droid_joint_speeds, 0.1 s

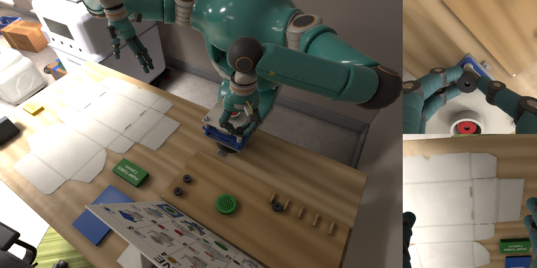R joints 116 77 -43 114 112 -115 -19, 439 -220 957, 0 0 -100, 0 100 0, 126, tips 0 -75 146, 12 74 147, -12 74 147. L joints 113 75 -54 113 104 -105 -160, 473 204 889, 0 0 -100, 68 -73 0, 15, tips 0 16 145, 12 -16 146, -12 -17 146. Torso joints 293. Base. Camera 882 392 1406, -51 -40 -77, -55 83 -7

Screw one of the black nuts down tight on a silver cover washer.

[0.00, 0.00, 0.00, 0.00, 0.00, 0.00, 0.00, 0.00, 0.000, 0.000, 0.000, 0.000, 0.000, 0.000, 0.000, 0.000, 0.000, 0.00, 0.01, -0.01, -0.07, 0.06, 0.00, 0.32, 0.84, 0.000, 0.016, 0.003, 0.000, -0.019, 0.003, 0.000, -0.018, 0.002, 0.000, 0.000, 0.000, 0.00]
